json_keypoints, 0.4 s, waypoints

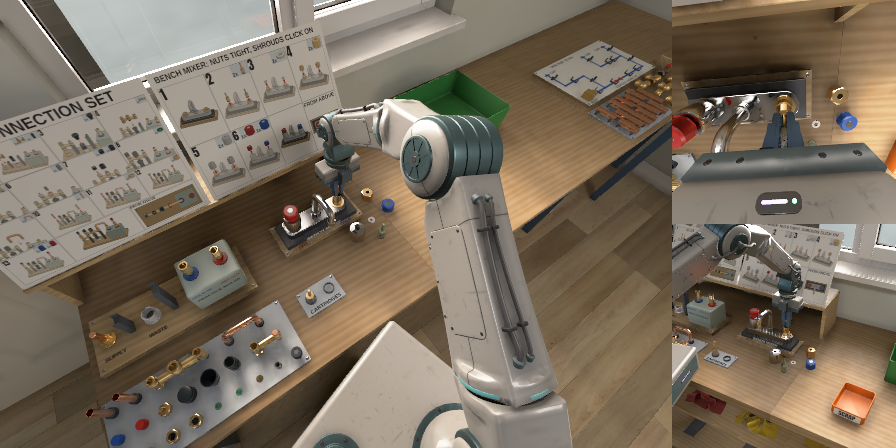R 387 550 112, 0 1 -100, 96 -27 0, 7. Base. Head 41 58. Camera -24 196 797, 40 35 -85, 66 -75 0
{"arm": {"points": [386.8, 548.9, 231.7, 373.6, 553.5, 111.8, 399.6, 546.2, 111.7]}, "base": [0.0, 0.0, 0.000], "head": [0.718, 1.012]}

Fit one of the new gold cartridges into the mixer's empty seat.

{"arm": {"points": [386.4, 548.8, 222.6, 376.5, 552.4, 102.6, 395.8, 547.0, 102.5]}, "base": [-0.1, 0.0, 0.000], "head": [0.716, 1.011]}
